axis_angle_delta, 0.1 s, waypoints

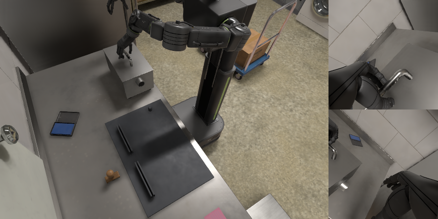R 402 -375 290, 0 0 -100, 100 0 0, 81, tips 13 -10 103, 18 89 104, 3 90 105, -11 90 102, -24 88 86. L 482 -126 200, -1 2 -100, -100 9 2, 31, tips 12 -17 104, 17 -61 105, 2 -59 106, -11 -62 103, -24 -83 88. Base. Camera 727 730 934, -28 -49 -82, -87 49 0

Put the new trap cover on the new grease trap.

right position: 0.0 0.0 0.0; rotation: -0.60 -0.79 -0.09 0.1
left position: -0.6 1.2 6.5; rotation: 0.79 -0.61 0.06 0.1; gripper: 4.9; thumb: 0.0 0.9 0.0; index: 0.0 -0.9 0.0; middle: 0.1 -1.1 0.0; ring: 0.1 -0.9 0.0; little: 0.1 -0.4 -0.2
base: 0.0 0.0 0.0
